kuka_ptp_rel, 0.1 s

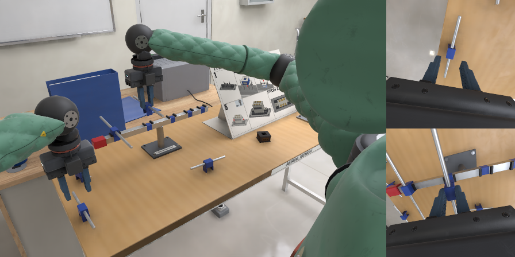R joints 95 52 -77 104 96 -105 69, 763 -284 193, 0 0 -100, -28 -96 0, 19. L joints 96 36 -89 114 -84 92 -116, 676 51 94, 0 0 -100, -25 -97 0, 40. Torso joints 539. Base. Camera 102 304 560, 55 -69 -47, -79 -61 -2

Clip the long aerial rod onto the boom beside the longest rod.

R: GRIP(0.3)
